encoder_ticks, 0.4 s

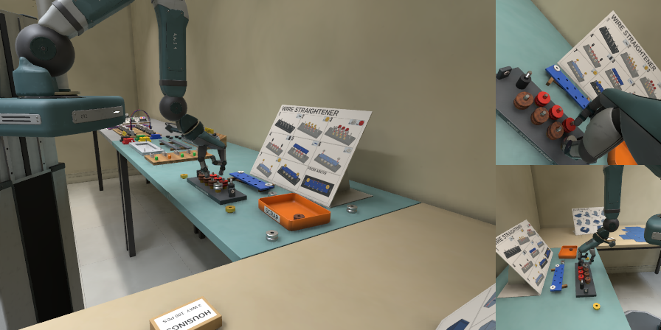R joints -34 43 139 -41 -6, 386 236 73, 7 -4 -100, 77 63 3, 18, tips 15 24 124, 15 69 125, 6 43 70. Torso joints 730. Base. Camera 631 -688 331, -14 96 -24, 99 15 0
1658,2542,3628,1580,1975,18,15,24,124,15,69,125,6,43,70,730,0,0,2048

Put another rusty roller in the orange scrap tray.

1627,2571,3629,1531,1932,17,15,24,124,15,69,125,6,43,73,730,0,0,2048
